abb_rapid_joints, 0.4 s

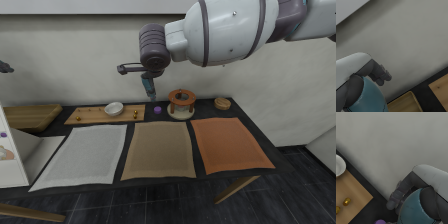R joints 150 30 -107 117 67 -70 78, 710 30 119, 3 -7 -100, 97 23 1, 26, tips 21 35 153, 30 81 155, 6 82 154. L joints 79 68 0 106 71 -101 15, 659 557 259, 0 0 -100, -100 0 0, 119, tips 21 13 152, 30 -130 154, 6 -130 154. Torso joints 280. Base. Head -5 42. Camera 261 -7 415, 74 -6 -67, -9 -100 0
T_ROB_R: MoveAbsJ [149.9,30.4,-107.2,116.8,67.4,-69.8,78.4], vmax, fine, tool0;
T_ROB_R: g_MoveTo 26.5;
T_ROB_R: Set_thumb [21.1,34.7,152.7];
T_ROB_R: Set_index [30.1,81.4,154.5];
T_ROB_R: Set_middle [5.7,81.7,154.3];
T_ROB_L: MoveAbsJ [79.1,68.4,-0.1,105.5,70.7,-101.4,14.8], vmax, fine, tool0;
T_ROB_L: g_MoveTo 119.0;
T_ROB_L: Set_thumb [21.4,13.5,151.9];
T_ROB_L: Set_index [29.9,-129.6,153.6];
T_ROB_L: Set_middle [5.8,-130.1,154.5];
Set_torso [279.9];
Set_base [0.0,0.0,0.0];
Set_head [-5.0,42.0];

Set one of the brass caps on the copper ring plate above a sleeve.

T_ROB_R: MoveAbsJ [147.2,29.9,-106.2,115.2,67.4,-61.4,64.7], vmax, fine, tool0;
T_ROB_R: g_MoveTo 26.9;
T_ROB_R: Set_thumb [20.9,34.3,152.8];
T_ROB_R: Set_index [30.1,81.3,154.3];
T_ROB_R: Set_middle [5.7,82.0,154.3];
